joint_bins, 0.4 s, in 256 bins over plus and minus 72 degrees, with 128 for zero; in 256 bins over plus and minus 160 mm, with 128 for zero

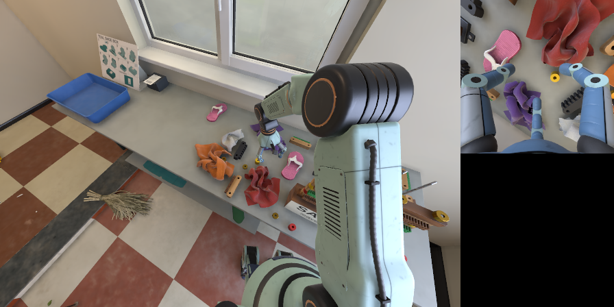R joints -16 38 94 -18 50 -48, 480 92 133, -8 -23 -97, 23 94 -25, 82, tips 0 -49 146, 42 25 147, -42 24 146. Torso joints 277. Base. Camera 42 220 774, 54 8 -84, 14 -99 0

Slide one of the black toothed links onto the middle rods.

121 132 121 139 123 79 147 128 128 128 128 128 128 128 128 128 128 128 128 128
